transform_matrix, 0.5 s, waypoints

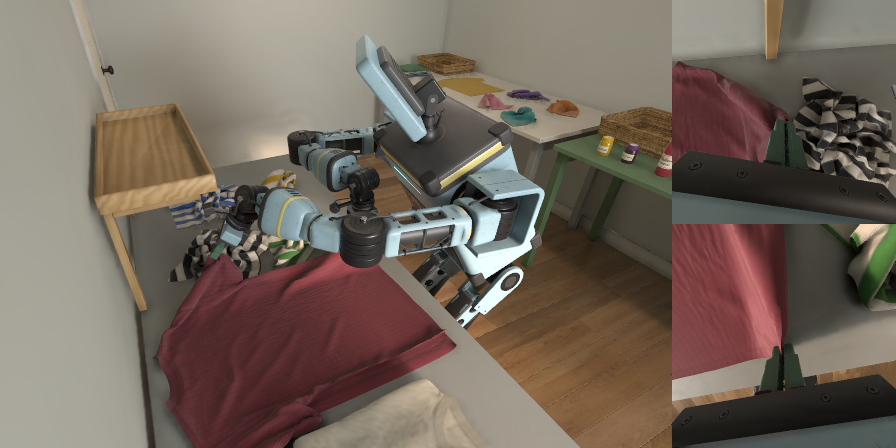R 295 -21 875, -1 1 -100, 14 -99 -1, 4. L 725 -9 938, 56 -16 -81, -25 -97 1, 2. Base. Camera 673 908 1611, -25 -79 -56, -95 30 0
right matrix: 0.990 0.143 -0.006 0.295 0.143 -0.990 0.006 -0.021 -0.005 -0.006 -1.000 0.875; gripper: 0.004
left matrix: 0.787 -0.250 0.564 0.725 -0.195 -0.968 -0.156 -0.009 0.585 0.013 -0.811 0.938; gripper: 0.002
base: 0.000 0.000 0.000

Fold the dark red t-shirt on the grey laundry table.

right matrix: 0.988 0.152 0.001 0.289 0.152 -0.988 0.003 0.009 0.002 -0.002 -1.000 0.890; gripper: 0.006
left matrix: 0.794 -0.213 0.570 0.723 -0.166 -0.977 -0.135 0.034 0.585 0.013 -0.811 0.969; gripper: 0.000
